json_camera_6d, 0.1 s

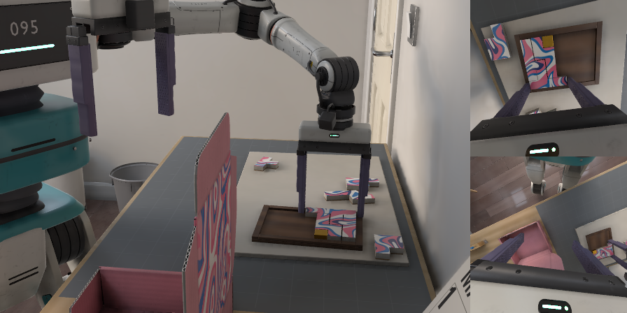R -147 -57 831, 0 95 32, 64 -25 72, 128. L 184 98 1150, 0 95 32, -98 -5 18, 100. Base. Camera 491, 0 -95 -32
{"right": {"position": [-0.147, -0.057, 0.831], "rotation": [-0.765, -0.201, 0.611, 0.644, -0.246, 0.725], "gripper": 0.128}, "left": {"position": [0.184, 0.098, 1.150], "rotation": [-0.186, 0.314, -0.931, -0.983, -0.055, 0.177], "gripper": 0.100}, "base": [0.000, 0.000, 0.000]}

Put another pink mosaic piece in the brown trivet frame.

{"right": {"position": [-0.147, -0.057, 0.831], "rotation": [-0.765, -0.202, 0.611, 0.644, -0.246, 0.725], "gripper": 0.128}, "left": {"position": [0.184, 0.095, 1.148], "rotation": [-0.186, 0.313, -0.932, -0.983, -0.054, 0.177], "gripper": 0.100}, "base": [0.000, 0.000, 0.000]}
